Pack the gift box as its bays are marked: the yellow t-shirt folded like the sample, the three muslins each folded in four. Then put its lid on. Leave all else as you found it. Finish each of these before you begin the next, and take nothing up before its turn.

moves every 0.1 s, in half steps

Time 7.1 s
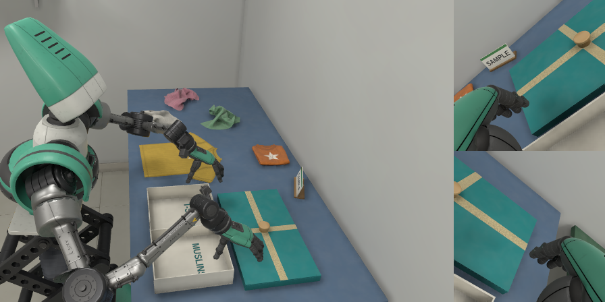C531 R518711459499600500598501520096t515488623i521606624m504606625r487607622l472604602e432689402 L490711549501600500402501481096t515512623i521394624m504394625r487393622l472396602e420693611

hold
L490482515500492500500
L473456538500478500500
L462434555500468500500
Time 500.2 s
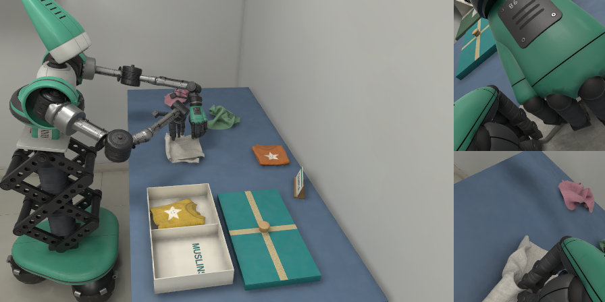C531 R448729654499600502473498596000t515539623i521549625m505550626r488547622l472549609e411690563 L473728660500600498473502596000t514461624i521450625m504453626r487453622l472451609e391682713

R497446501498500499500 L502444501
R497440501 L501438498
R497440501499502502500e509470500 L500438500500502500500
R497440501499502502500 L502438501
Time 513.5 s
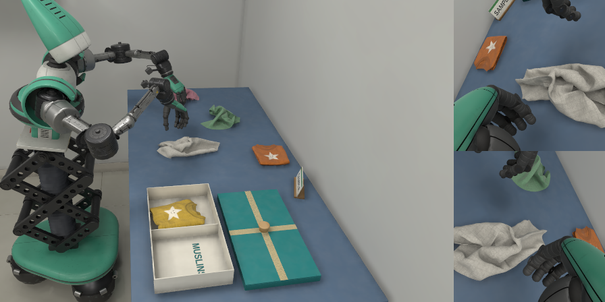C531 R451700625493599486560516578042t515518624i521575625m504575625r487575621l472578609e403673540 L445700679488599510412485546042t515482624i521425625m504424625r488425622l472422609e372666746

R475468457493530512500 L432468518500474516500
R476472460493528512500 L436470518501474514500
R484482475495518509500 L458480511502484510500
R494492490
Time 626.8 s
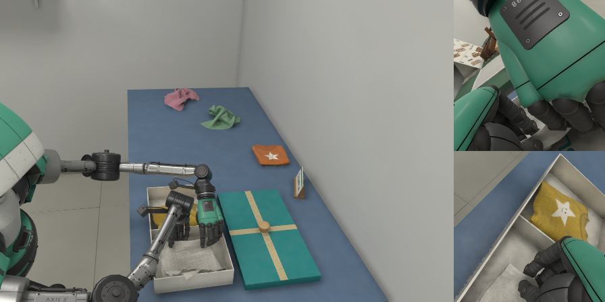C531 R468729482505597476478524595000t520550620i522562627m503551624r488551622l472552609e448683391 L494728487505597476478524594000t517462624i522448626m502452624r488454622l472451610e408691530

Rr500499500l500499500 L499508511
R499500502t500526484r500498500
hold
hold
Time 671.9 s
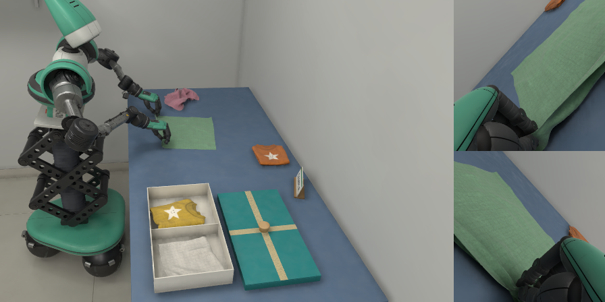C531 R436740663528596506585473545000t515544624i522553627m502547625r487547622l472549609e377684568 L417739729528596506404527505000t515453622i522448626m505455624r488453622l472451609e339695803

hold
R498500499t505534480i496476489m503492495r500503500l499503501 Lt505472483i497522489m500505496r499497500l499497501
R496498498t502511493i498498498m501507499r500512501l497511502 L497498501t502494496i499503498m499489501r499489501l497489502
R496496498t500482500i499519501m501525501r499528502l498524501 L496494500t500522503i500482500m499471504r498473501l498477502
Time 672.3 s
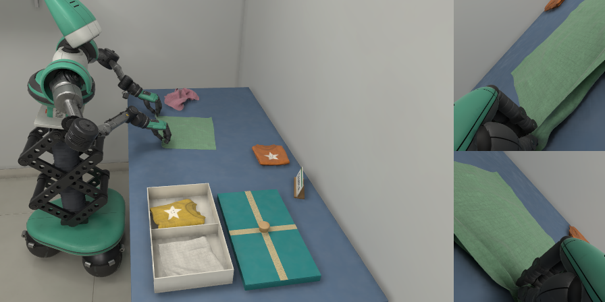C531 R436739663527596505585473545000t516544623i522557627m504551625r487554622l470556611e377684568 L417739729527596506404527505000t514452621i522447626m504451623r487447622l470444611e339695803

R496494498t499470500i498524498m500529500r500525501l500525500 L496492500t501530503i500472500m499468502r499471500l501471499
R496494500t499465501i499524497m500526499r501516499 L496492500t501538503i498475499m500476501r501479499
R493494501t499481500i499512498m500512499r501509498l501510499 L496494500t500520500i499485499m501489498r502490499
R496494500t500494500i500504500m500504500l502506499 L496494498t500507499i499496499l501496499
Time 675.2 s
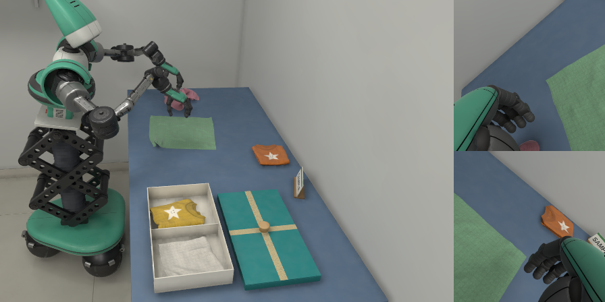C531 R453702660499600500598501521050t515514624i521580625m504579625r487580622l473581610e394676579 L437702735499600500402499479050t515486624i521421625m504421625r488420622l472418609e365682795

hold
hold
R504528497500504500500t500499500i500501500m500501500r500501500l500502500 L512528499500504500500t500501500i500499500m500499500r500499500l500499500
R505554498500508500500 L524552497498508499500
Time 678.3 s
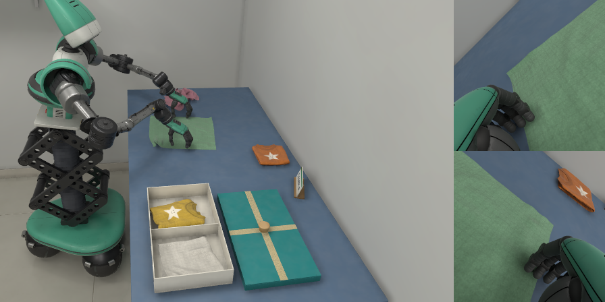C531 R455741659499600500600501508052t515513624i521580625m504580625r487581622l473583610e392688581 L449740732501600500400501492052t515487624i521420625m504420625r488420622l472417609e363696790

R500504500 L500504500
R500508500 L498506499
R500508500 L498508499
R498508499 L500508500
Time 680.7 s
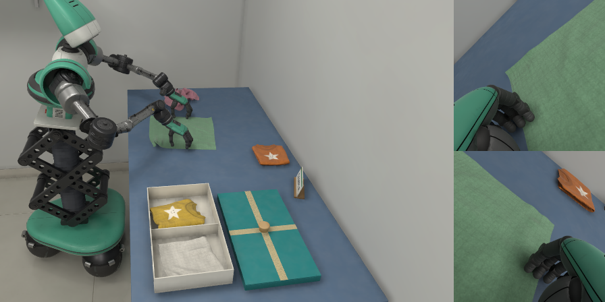C531 R455742659500600500600500508051t515514625i521580625m504580625r487581622l473583610e391689581 L449741732501600500400501492052t515487624i521420625m504420625r488420622l472417609e363696790

R500508500m501501500 L500510500
hold
R500508500501500503500i500501500 Lt500500501
Rm500501501 Lm500499501
Rt500499501 Lt500499501
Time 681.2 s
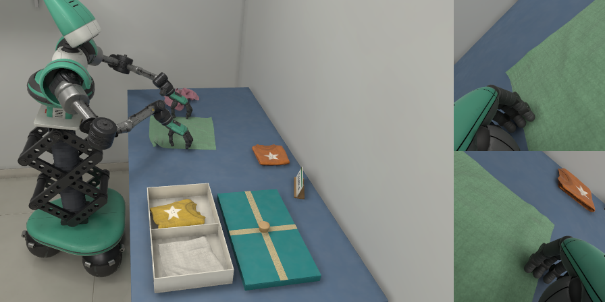C531 R455742659500600500600500507052t515514624i521580625m504581625r487581622l473583610e391689581 L449741732501600500400501492052t515487625i522420625m505420625r488420622l472417609e363696790

hold
Li499500500m499498500
Rt500503500i500497500m500498501r500497500l500499500 Lt500497500i499503500m499503500r500503500l500503500
Rt500505500i500495500m500495500r500495500l500496500 L499510502t500495500i500505500m500505500r500505500l500506500
Rr500495500 L499508502i500505500r500505500
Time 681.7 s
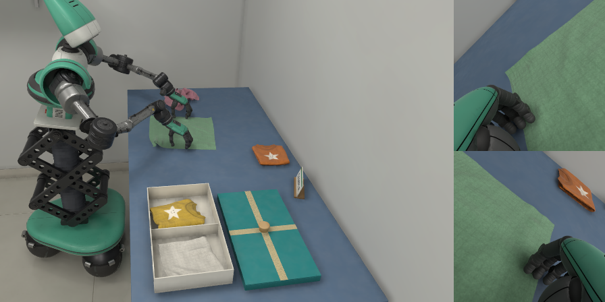C531 R455742660499600500600501507047t515516625i521577625m504578625r487577622l473581610e391689581 L449741732500600500400500492047t515485625i521423625m504423625r488423622l472421609e363696790

Rt500505500i500495500m500495500r500495500l500497500 Li500505500m500505500r500505500l500506500
Rt500505500i500495500m500495500r500495500l500497500 Lt500495499i500505500m500505500r500506500l500506500
Ri500495500r500495500l500497500 Lt500495499i500505500m500505500r500506500l500506500
Rt500505500i500495500m500495500r500495500l500496500 Lt500495500i500505500m500505500r500506500l500505500
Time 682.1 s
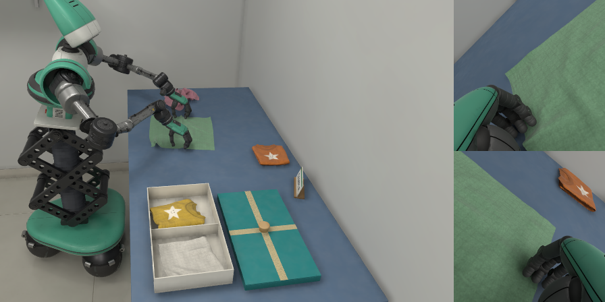C531 R455742660499600500600501508039t515519625i521572625m504572625r487571622l473577610e392689581 L449741732501600500400501492037t515481624i521428625m504429625r488430622l472428609e363696790

Rt500505499i500495500m500496500r500495500l500496500 L500510500t500496500i500505500m500505500r500506500l500505500
Rt500506499i500495500m500496500r500495500l500496500 Lt500496500i500505500m500505500r500506500l500505500
Rt500505500i500495500m500496500r500495500l500496500 Lt500495500i500505500m500505500r500506500l500505500
Rt500504500i500495500m500496500r500495500l500496500 Lt501495500i500505500m500505500r500506500l501505500
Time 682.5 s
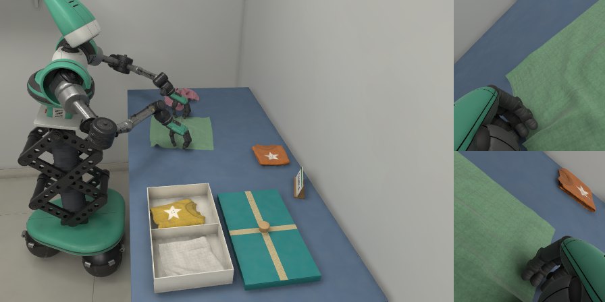C531 R455742660499600500600501508029t515524624i521567625m504568625r487566622l472573610e391689581 L450741732501600500400501492029t514478624i521433625m504434625r488436622l472434609e363696790

Rt500503500i500495500m500496500r500495500l500496500 Lt501495500i500505500m500505500r500506500l501505500
R499510497t500505500i500495500m500496500r500495500l500495500 L497508501t501494500i500505500m500505500r500506500l500505500
Ri500495500m500496500r500495500l500495500 Li500505500m500505500r500506500l500505500
Rt500504500i500495500m500496500r500494500l500494500 L500508500t500494500i500505500m500505500r500506499l500505500
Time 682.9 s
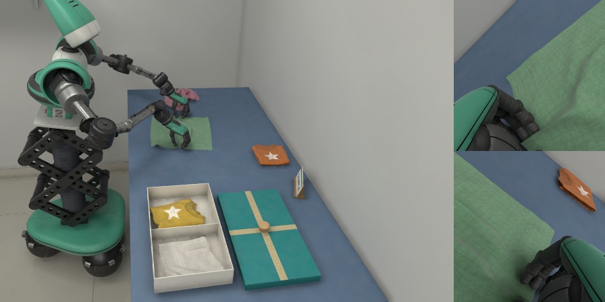C531 R455742660499600501600501508018t515528624i521561625m504562625r487559622l472566610e391689581 L449741732500600500400501492017t515473625i521440625m504441625r488445622l472441609e363696790

Rt500505500i500495500m500496500r500494500l500494500 Lt500494500i500505500m500505500r500506499l500505500
R501508498t500505500i500495500m500496500r500494500l500494500 L502510501t500493500i500505500m500505500r500505500l500505500
Rt500505500i500495500m500496500r500494500l500494500 Lt500493500i500505500m500505500r500504500l500505500
Rt500506500i500495500m500496500r500494500l500494500 Lt500492499i500505500m500505500r500504500l500505500
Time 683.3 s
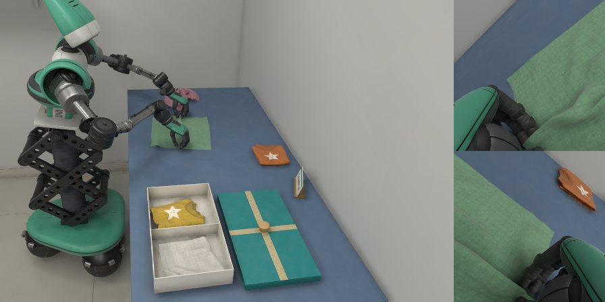C531 R455742659499600500600501508010t515532625i521556626m504558625r487552622l472559610e391689581 L449741732500600500400500492008t515469625i521445625m504446625r488450622l472446609e363696790

Rt500506500i500495500m500496500r500494500l500494500 L502508501t500491499i500505500m500505500l500505500
Rt500506500i500494500m500496501l501494500 Lt501491499i500505499m500505500
R500510500t500506500i500494499m499496500l501494500 Li500505499m500505500
Rt500506500m499495500l500495499 L500510500t501488496i500505498m500503498
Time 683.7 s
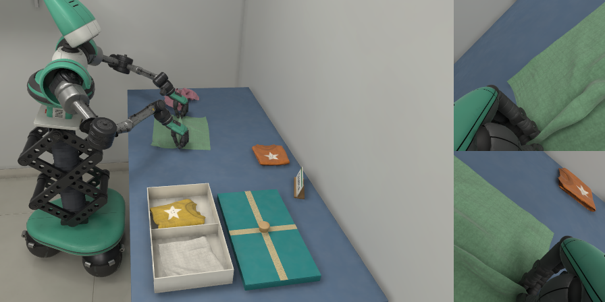C531 R455742660499600500600501508000t515537625i521551626m504553626r487547622l473551610e391689581 L449741732500600500400500492000t515466626i521450625m504451626r488453621l472451609e363696790

Rt500502500m500495500 L500510500t503472489i498514495m501507496
R501510498t501502499i500497499m500494500 Lt505459479i497521490m501511494
R501508498t502519493i499489496m501496497 Lt506456476i498524488m501512493
Rt504535484i498482492m501493495
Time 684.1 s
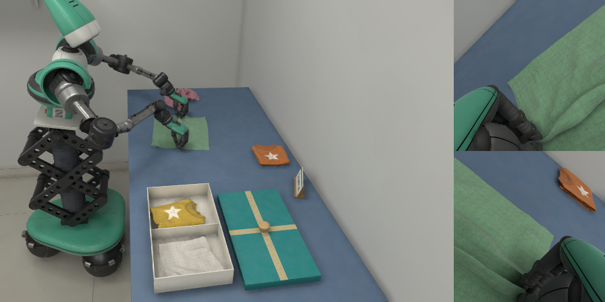C531 R455742660499600500600501508000t515536625i522550626m504549626r487546622l472549609e392689581 L449741732500600500400500492000t514464625i520451625m504451625r488453621l472451609e363696790

Rt506546474i496476487m501490493
R501508498 L500508500
hold
R501508498t507542476
R501510498
Ri496474487
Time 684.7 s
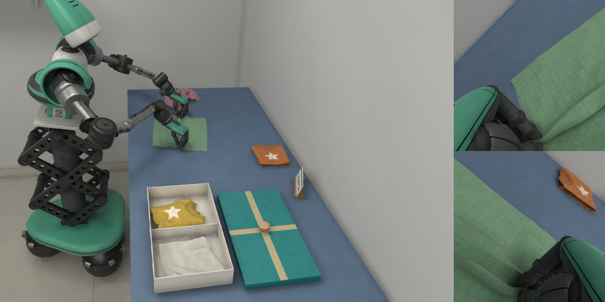C531 R455742660499600500600501508000t515541624i522551626m501550625r487546622l472549609e391689581 L449741732500600500400501492000t515463625i521451625m505451625r488453621l472451609e363696790

R501508498 L500510500
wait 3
R501510498
hold
L500508500
hold
R501508498
L500510500
hold
hold
R501490498 L500492500
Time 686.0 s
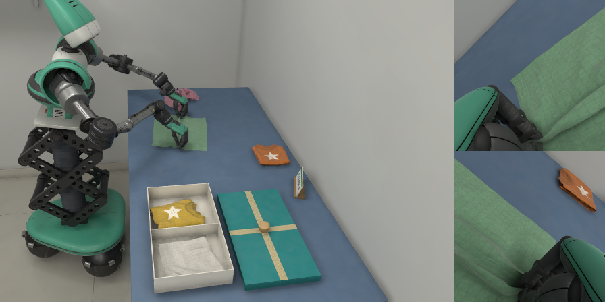C531 R455742660499600500600501508000t514541625i522551626m501550625r487546622l472549609e391689581 L449741732500600500400500492000t515463625i521451625m505451625r488453621l472451609e363696790

R501472498 L499474502499502502500
R502456501499502497500 L501458503t506456475i497524487m500513493
R496450503 L499452502499500502500
R491444504498498504500 L488446501500498504500
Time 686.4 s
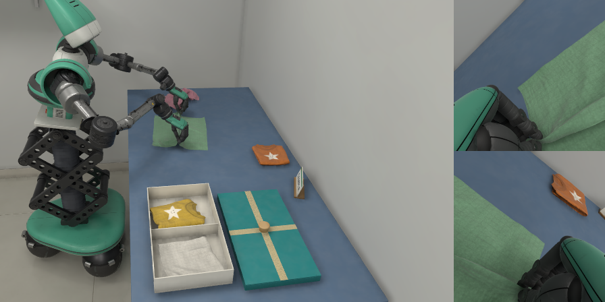C531 R455735660500600500600500507000t514542624i522551626m501550625r487546622l472549609e392687581 L449734732499600500400499493000t514461625i521450626m504452625r488453621l472451609e364694791

R488440505499496511500 L478442502499496511500
R487438507500494513500 L474438507500496513500
R486438506500496513500 L474438507500496513500
R484438505498496512500 L472438506500494513500
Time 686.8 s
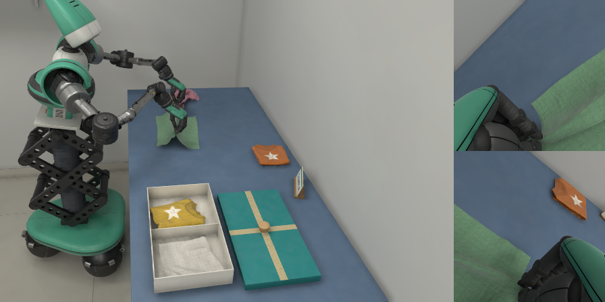C531 R451721661491600499599509510000t514542624i522551626m501550625r487546622l472549609e394683582 L443721733491600499401491490000t514461625i522450626m504452625r488453621l472451609e365690792

R484440505497494514500 L471440503499494515500e512470504
R477444506498494517500 L463442501498494517500
R470448505499494520500 L456448502497494519500
R465450502497494519500i496473486 L450450501496494520500
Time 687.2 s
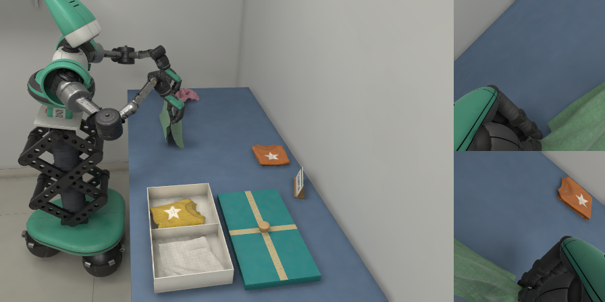C531 R446710662479598497597521514000t514542624i522552626m501550625r487546622l472549609e397680584 L435709734480598497403479485000t514461625i522450626m504452625r488453621l472451609e367685792

R463452501496492520500e515478510 L448450500496494520500
R465452502496492520500 L448450500498494521500e504464509
R465454502496494520500 L449454498499494520500e501448514
R462468500497496519500t506540476 L450468496497496519500e496450516
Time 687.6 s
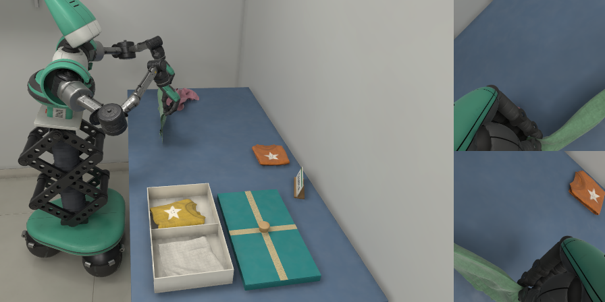C531 R438700662467594493592534518000t515543624i522552626m501550625r487546622l472549609e400676586 L424700733467594494408466482000t514460624i522450626m504452625r488453621l472451609e367678794

R459484496498496517500 L451484494496496516500e490464515
R458494494497498514500e498488492 L452494493496498516500e488470514
R461494493497498514500e495478488 L455494492497498514500e489470512
R473498495 L471498496499498511500
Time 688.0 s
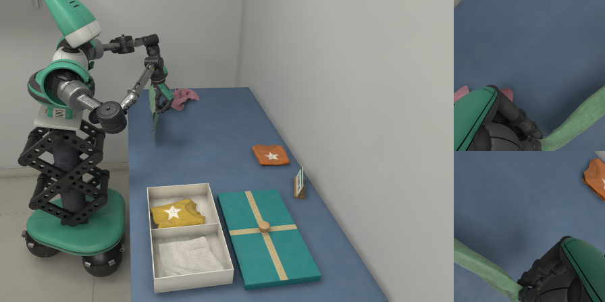C531 R430699660458590490588543519000t515543624i522552626m501550625r487546622l472549609e400673585 L414698732458590491412457481000t514460624i522450626m504452625r488453621l472451609e365671797

L489496499
hold
hold
hold
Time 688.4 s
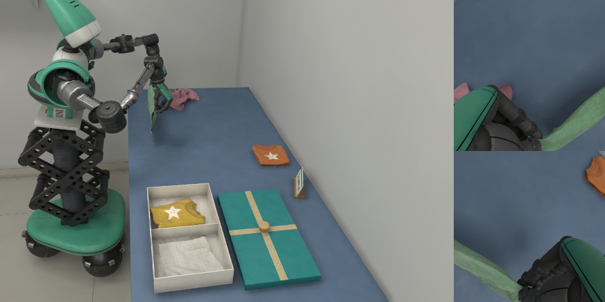C531 R429699660457590490588544519000t515543624i522552626m501551625r487546622l472549609e400673585 L414698732457590491412456481000t514460624i522450626m504452625r488453621l472451609e365670797

hold
hold
hold
hold
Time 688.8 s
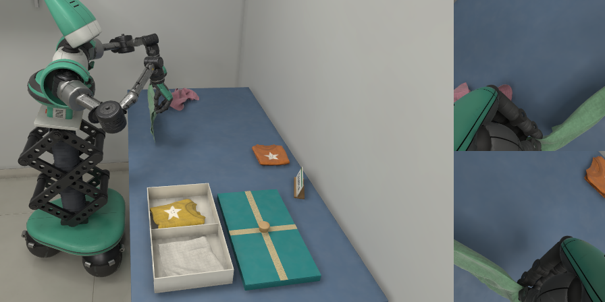C531 R429699660457590490588544519000t515543624i522552626m501551625r487546622l472549609e400673585 L414698732457590491412456481000t514460624i522450626m504452625r488453621l472451609e365670797

hold
hold
hold
hold
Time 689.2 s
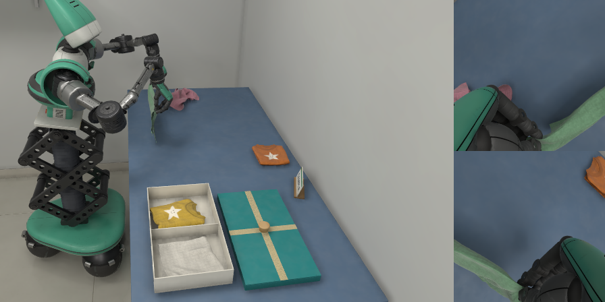C531 R429699660457590490588544519000t515543624i522552626m501551625r487546622l472549609e400673585 L414698732457590491412456481000t514460624i522450626m504452625r488453621l472451609e365670797

hold
hold
hold
hold
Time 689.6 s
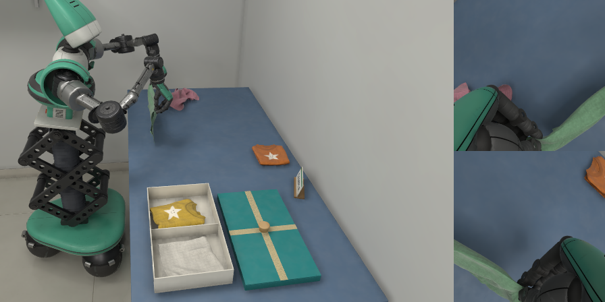C531 R429699660457590490588544519000t515543624i522552626m501551625r487546622l472549609e400673585 L414698732457590491412456481000t514460624i522450626m504452625r488453621l472451609e365670797

hold
hold
hold
hold
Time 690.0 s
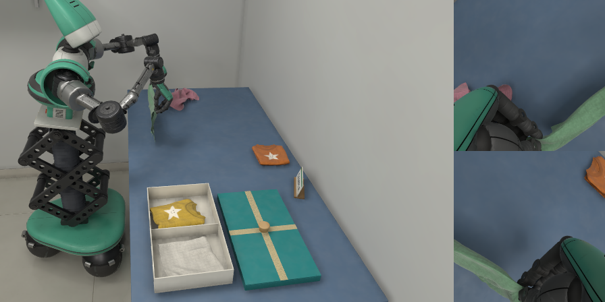C531 R429699660457590490588544519000t515543624i522552626m501551625r487546622l472549609e400673585 L414698732457590491412456481000t514460624i522450626m504452625r488453621l472451609e365670797

hold
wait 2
R510510503 L510512503
R522522505 L521524507
R530530507 L529530509
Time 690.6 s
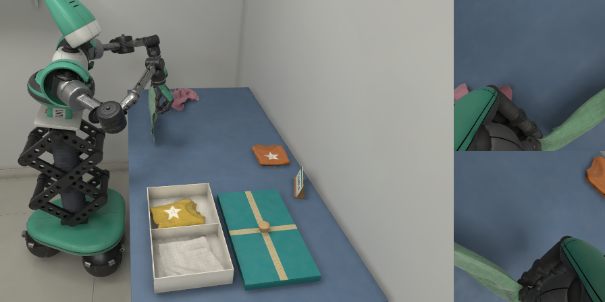C531 R431700661457590490588544519000t515543624i522552626m501551625r487546622l472549609e400674585 L415700732457590491412456481000t514460624i522450626m504452625r488453621l472451609e365671797

R533530506 L534530509
R536536508 L538536509
R544542510 L544542510
R551546511 L551546511499500497500
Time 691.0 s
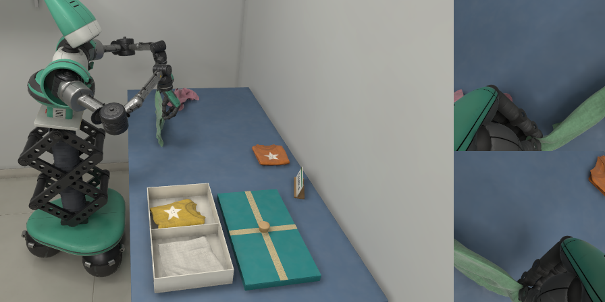C531 R438707662457590490588544519000t515543624i522552626m501551625r487546622l472549609e402676588 L422706734456589491413455481000t514460624i522450626m504452625r488453621l472451609e367674795

R552546512 L552546512
R549544510 L548544512
R544538510 L544538510
R543536509502500496500 L543536509502500496500
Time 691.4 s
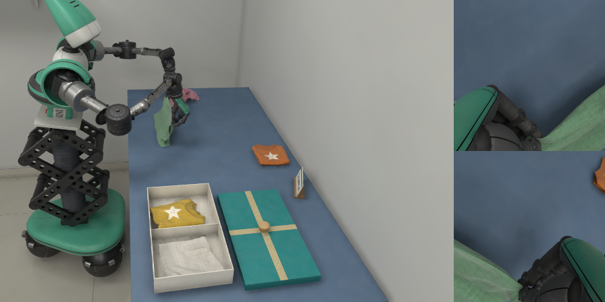C531 R449717665457590490588544519000t515543624i522552626m501551625r487546622l472549609e405679593 L434716737457590490412456481000t514460624i522450626m504452625r488453621l472451609e370677792

R545534508 L543536509
R544536510 L544536510500500496500e512504486
R544536510500502496500 L544536510500500496500
R543536509 L544536510
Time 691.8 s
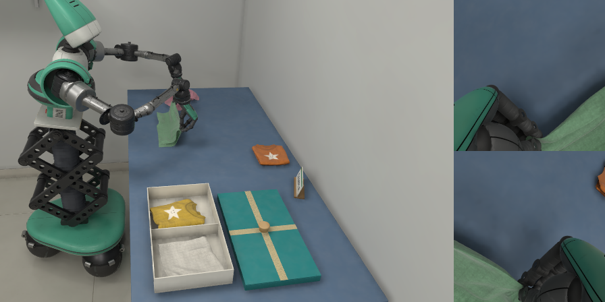C531 R457724666458590491588543519000t515543624i522552626m501551625r487546622l472549609e407682598 L442723738458590491412457481000t514460624i522450626m504452625r488453621l472451609e373679789

R544536510500500496500 L543536509500500496500
R549534510500500496500 L547534509
R551532511501500494500e514502530 L551532511501500494500
R552530512501500494500 L552532512501500494500
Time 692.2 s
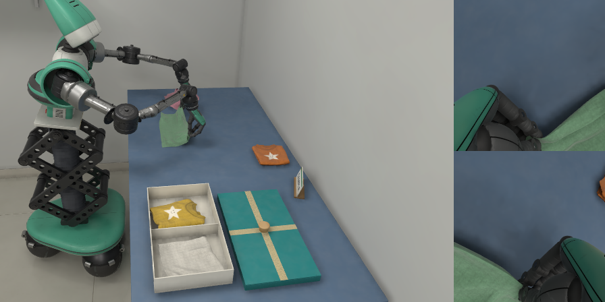C531 R467731669460591491589541519000t515543624i522552626m501551625r487546622l472549609e409683604 L451730740460591491411459481000t514460624i522450626m504452625r488453621l472451609e376681784

R551528511501500494500 L551530511503500495500
R546524511503500495500 L544524510503500495500
R539518507503500495500 L539518507501500494500
R535514507501500494500 L536514510502500492500
